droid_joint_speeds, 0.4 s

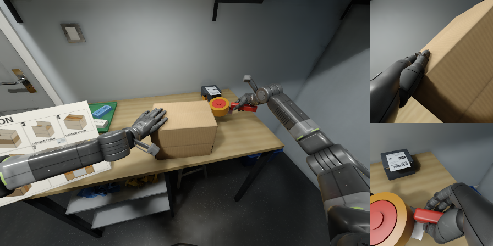R joints 54 53 -34 72 52 -60 62, 641 -458 123, 33 42 -84, 72 -70 -7, 12, tips 13 31 124, 25 61 126, 3 57 125, -12 51 120, -26 58 108. L joints 82 34 -91 112 21 -49 70, 527 -14 136, 38 -24 -89, -75 48 -45, 28, tips 52 -105 74, 27 -144 97, 4 -153 102, -17 -145 98, -40 -123 85. Torso joints 280. Base. Head -15 38. Camera 100 -23 558, 73 -20 -66, -25 -97 1

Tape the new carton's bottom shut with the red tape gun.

[-0.17, 0.27, 0.12, 0.14, 0.27, 0.41, -0.68, 1.00, 0.004, 0.000, -0.001, 0.001, -0.005, -0.005, 0.000, 0.000, 0.000, 0.000, 0.000, 0.000, -0.003, 0.001, 0.000, 0.00, 0.00, 0.00, 0.00, 0.00, 0.00, 0.00, 0.86, 0.001, 0.003, 0.000, 0.002, 0.000, 0.000, 0.000, 0.000, 0.000, -0.002, -0.008, -0.011, 0.000, 0.000, 0.000, 0.000, 0.000, 0.000, 0.000, 0.00, 0.00]
